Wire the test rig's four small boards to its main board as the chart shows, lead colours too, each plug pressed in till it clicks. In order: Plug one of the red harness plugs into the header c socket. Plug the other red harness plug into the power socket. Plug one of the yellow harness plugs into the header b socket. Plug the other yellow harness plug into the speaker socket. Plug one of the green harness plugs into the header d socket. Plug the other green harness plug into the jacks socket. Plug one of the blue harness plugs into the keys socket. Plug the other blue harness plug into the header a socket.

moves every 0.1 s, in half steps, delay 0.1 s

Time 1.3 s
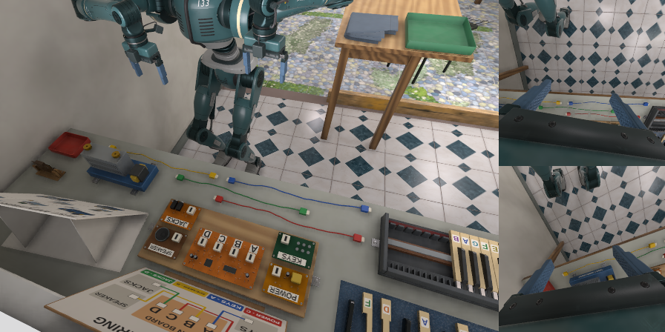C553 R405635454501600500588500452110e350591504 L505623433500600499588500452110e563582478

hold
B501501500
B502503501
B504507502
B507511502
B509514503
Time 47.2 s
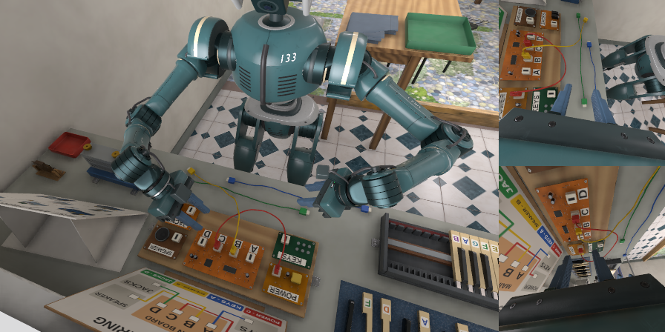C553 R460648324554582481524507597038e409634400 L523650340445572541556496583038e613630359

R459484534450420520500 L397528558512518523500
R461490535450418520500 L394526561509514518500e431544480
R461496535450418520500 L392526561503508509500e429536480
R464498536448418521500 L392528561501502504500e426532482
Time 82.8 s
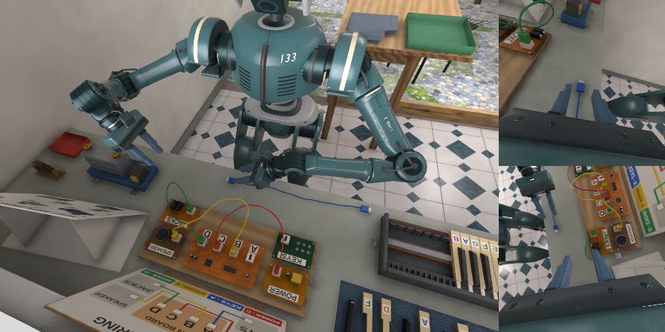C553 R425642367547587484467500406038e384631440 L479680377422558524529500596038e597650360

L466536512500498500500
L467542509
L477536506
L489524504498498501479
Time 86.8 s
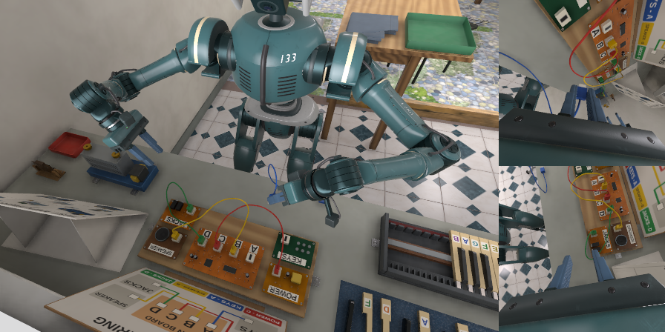C553 R425642367547587484467500406038e384631440 L507651335439577520428457446019e606630354

L530552458548432473500
L527570456540440475500
L520574465524462485500
L515570476509484495500
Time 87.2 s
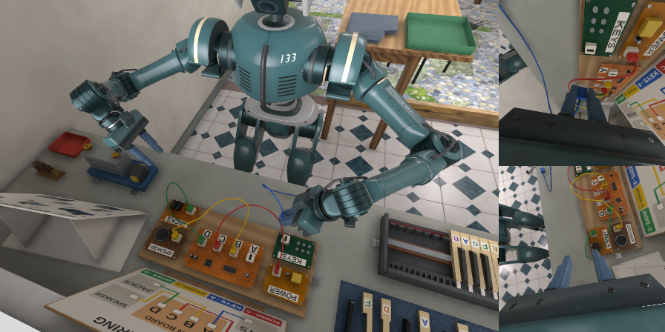C553 R425642367547587484467500406038e384631440 L513662326445581520460495409019e606631355

L507552485
L504536492500500500500
L501522497
L500514500
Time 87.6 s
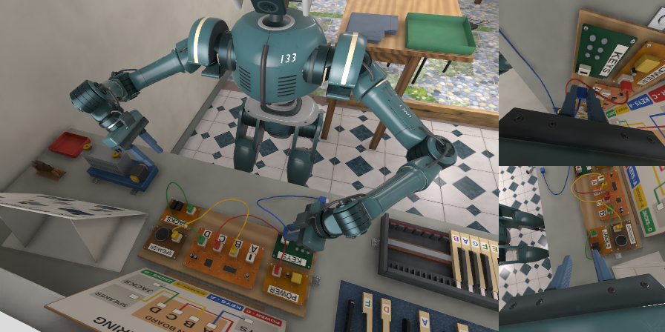C553 R425642367547587484467500406038e384631440 L515674322445581519466500406019e606634356

L500508500
L500504500
hold
hold
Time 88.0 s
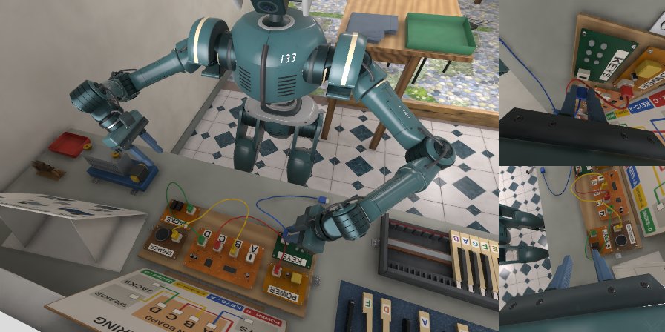C553 R425642367547587484467500406038e384631440 L515676322445581519466500406019e606635356

hold
L503510501499498498500
L505520502499496498500
L503520503
L501514502
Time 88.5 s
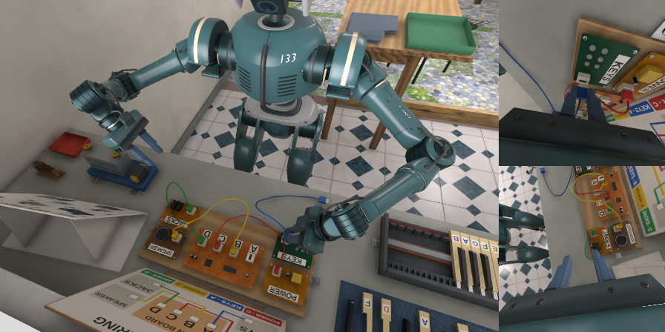C553 R425642367547587484467500406038e384631440 L516679322446582518468500405019e606635357

L500514500
L500516500
L500520500
L498526501
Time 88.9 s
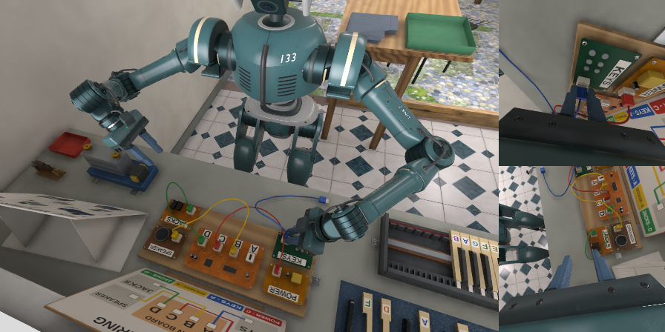C553 R425641368547586484467500406038e384631440 L516681322445582518468499405019e606636357

L498532501
L498534501
L500530500
hold
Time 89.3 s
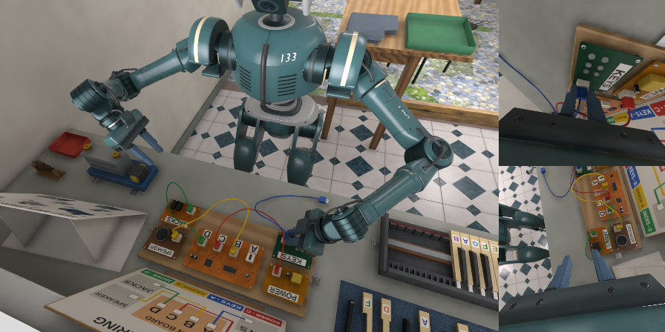C553 R425641368547586483467500406038e384631440 L516682322444581518468499405019e606637357

L500520500
L500508500
L500506500
hold
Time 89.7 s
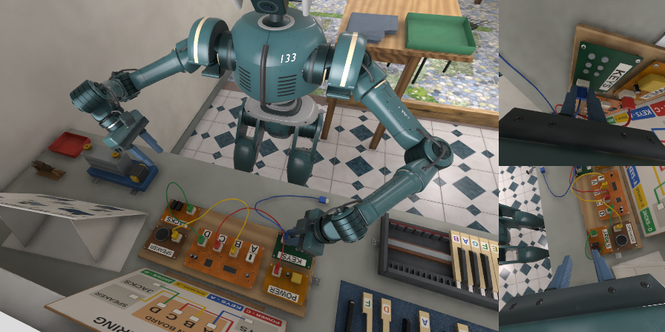C553 R425642368547587484467500406038e384631440 L516682322445582518468499405019e606637357

hold
hold
L500500500500500500500
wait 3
L500500500500500500514
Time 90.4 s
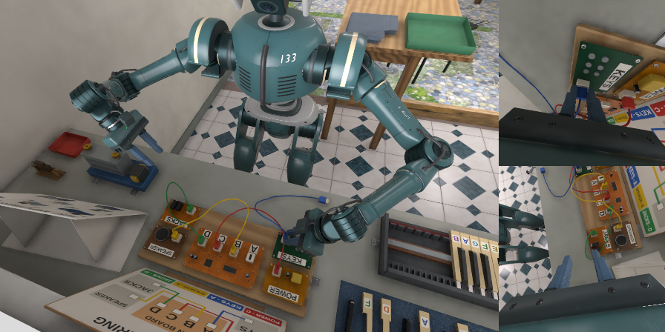C553 R425642367547587484467500406038e384631440 L516682322445582518468499405019e606637357

hold
hold
hold
R502502499
R516502503 L508486497
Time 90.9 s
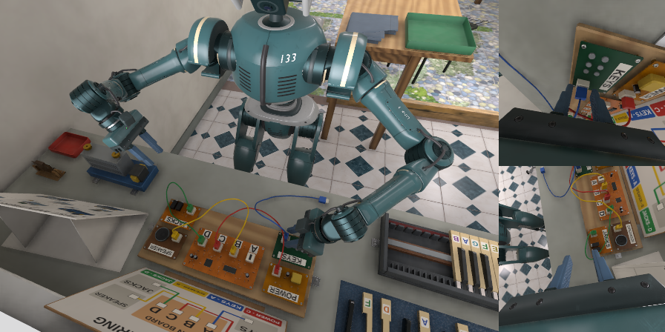C553 R425642367547586484467500406038e384631440 L516682322445582518468499405033e606637357

R534504505 L515468495
R565506511 L529438492
R596510515 L538410489
R617512518 L546390486
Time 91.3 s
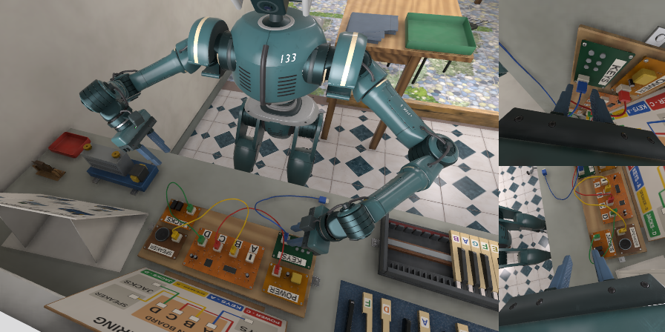C553 R433642369547587484467500406038e385633439 L519675321445582518468499405033e609634358

R623514518 L547384488499502498500
R627516517 L540408492486522503500
R628516514 L531442498469548509500
R629520512 L521472499456568513500
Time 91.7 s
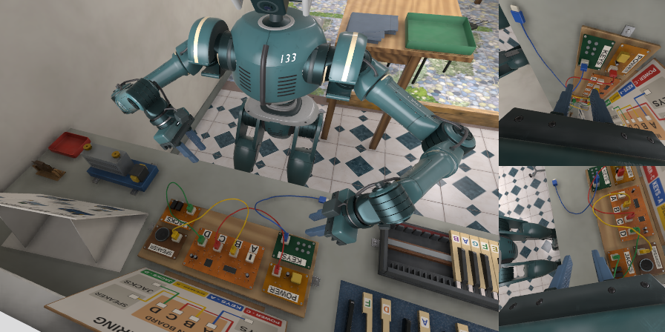C553 R459645372547587484467500406038e390637428 L529652319446582518462495407033e613625358

R628522508 L513486500450578515500
R624526503497500492500 L506492500448582516500
R622532497494500483500 L506494500448582516500
R620536491491500474500 L507494502448582516500
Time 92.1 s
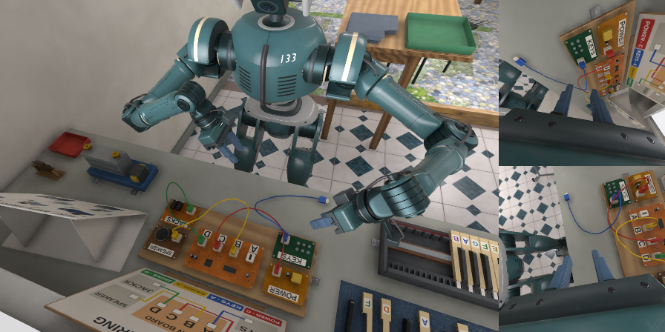C553 R486650374549586483467501406038e402642412 L532648319447583518424462447033e613625358

R617540484489500468500 L507494502448584514505
R611546478488498466500 L509494501448584514500
R606552471488498466500 L508494499450584515500
R605560467489500470500 L509494501450584515500
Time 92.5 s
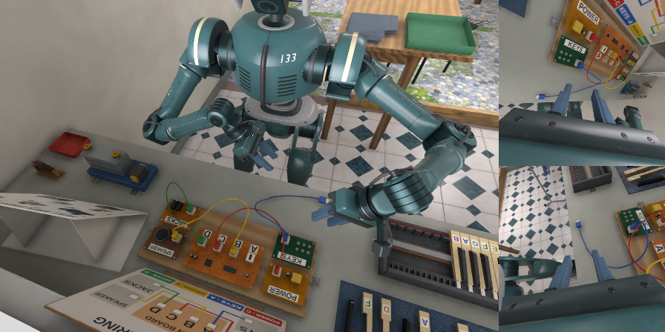C553 R511658371566572478468501405038e415655409 L534647319449584517417447517038e613626358

R602566466491500474500 L509494501450584515500
R589566469492500484500 L509494501452584515500
R573564472 L509494501452584515500
R550554480 L509496501452584515500
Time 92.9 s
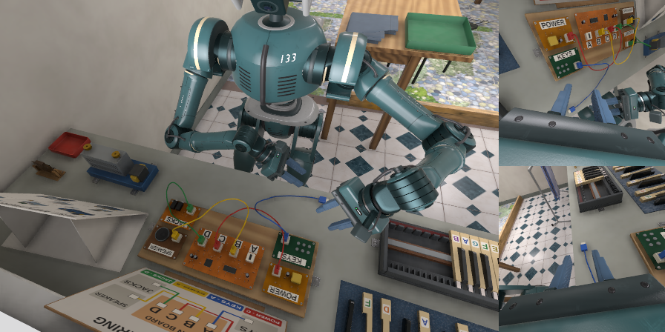C553 R533671364578558474468500405038e429667412 L536645319451585517453458578038e613626358

R529542486 L511496502452586515500
R514530491 L518492504456582513500
R506520494 L529488505462572513500
R503512497 L546488509475548509500
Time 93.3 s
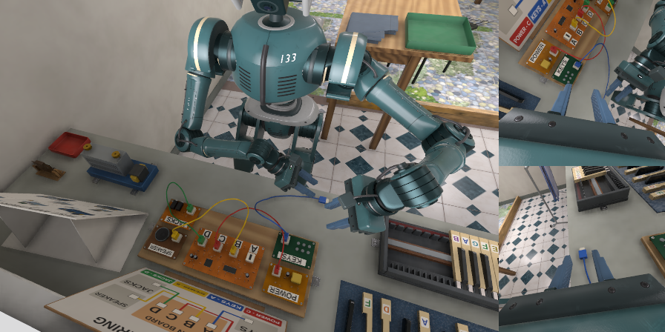C553 R541680361578557474468500405038e436670412 L538644320453587517513488598038e614627359

R501508497 L560488515489520504500
L553492513
L535496509
L515500505
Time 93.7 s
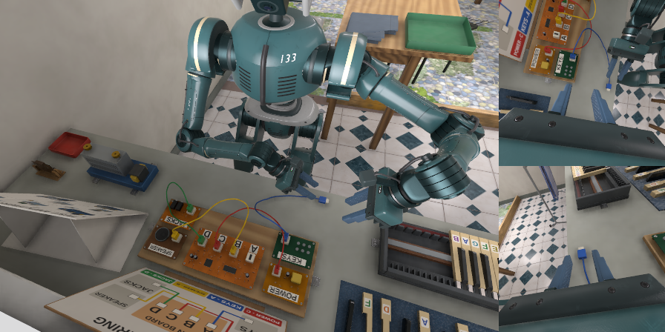C553 R542682361578557474468500405038e437670412 L549642322453587516534501594038e621624365

hold
L500500500
hold
R502500499500500500492
R510508499
